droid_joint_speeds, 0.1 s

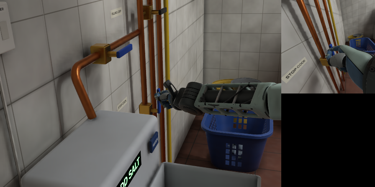R joints 34 -83 105 93 38 9 115, 208 740 679, 4 86 -51, 100 0 7, 0, tips 28 65 79, 24 93 102, 5 34 54, -9 31 49, -19 32 46. Camera -837 396 1142, 87 33 -36, 33 -94 -5

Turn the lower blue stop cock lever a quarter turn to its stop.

[0.07, 0.06, 0.06, 0.04, -0.01, -0.11, -0.07, 1.00, 0.000, 0.000, 0.000, 0.000, 0.000, 0.000, 0.000, 0.000, 0.000, 0.000, 0.000, 0.000, 0.000, 0.000, 0.000]
